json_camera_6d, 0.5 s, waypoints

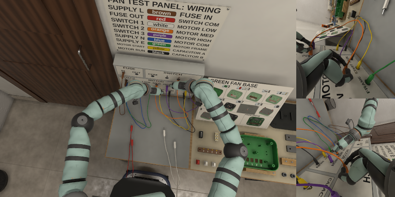R 152 -68 1007, 7 -15 99, -99 -13 5, 4, tips 15 27 90, 15 50 91, 5 38 53. L 45 -45 1108, 7 -15 99, -99 -13 5, 4, tips 16 -27 90, 15 -50 92, 5 -38 53. Base. Camera 1146, 0 -36 -93
{"right": {"position": [0.152, -0.068, 1.007], "rotation": [-0.119, 0.980, 0.161, -0.990, -0.129, 0.051], "gripper": 0.004, "thumb": [0.015, 0.027, 0.090], "index": [0.015, 0.050, 0.091], "middle": [0.005, 0.038, 0.053]}, "left": {"position": [0.045, -0.045, 1.108], "rotation": [-0.124, 0.980, 0.157, -0.990, -0.133, 0.049], "gripper": 0.004, "thumb": [0.016, -0.027, 0.090], "index": [0.015, -0.050, 0.092], "middle": [0.005, -0.038, 0.053]}, "base": [0.000, 0.000, 0.000]}

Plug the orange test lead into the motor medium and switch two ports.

{"right": {"position": [0.151, -0.054, 1.000], "rotation": [-0.119, 0.980, 0.159, -0.990, -0.128, 0.050], "gripper": 0.005, "thumb": [0.015, 0.027, 0.090], "index": [0.014, 0.052, 0.091], "middle": [0.005, 0.037, 0.060]}, "left": {"position": [0.043, -0.031, 1.102], "rotation": [-0.120, 0.980, 0.156, -0.990, -0.129, 0.051], "gripper": 0.004, "thumb": [0.015, -0.027, 0.090], "index": [0.015, -0.052, 0.092], "middle": [0.005, -0.037, 0.060]}, "base": [0.000, 0.000, 0.000]}
